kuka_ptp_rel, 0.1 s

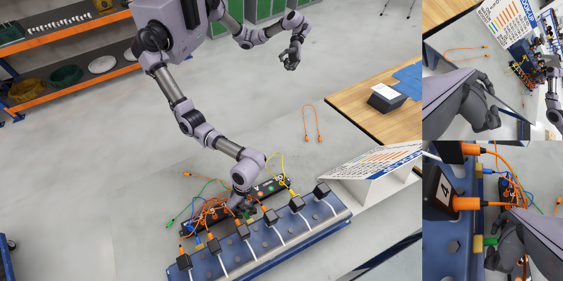R joints 39 17 56 -1 -93 150, 601 -503 96, 57 -1 -82, -75 -41 -52, 13, tips 16 27 108, 23 67 109, 5 43 74, -11 40 66, -27 38 59. L joints 20 31 107 92 -100 68, 455 201 272, -49 -85 -18, -67 24 70, 12, tips 15 -28 109, 23 -65 110, 5 -44 74, -11 -40 66, -27 -38 59. Torso joints 500. Base. Camera 701 -721 893, -41 46 -79, 84 52 -13

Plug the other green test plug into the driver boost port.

R: PTP_REL {A1 -0.26, A2 0.14, A3 0.76, A4 0.15, A5 -0.51, A6 -0.02}
R: GRIP(13.0)
L: GRIP(12.1)
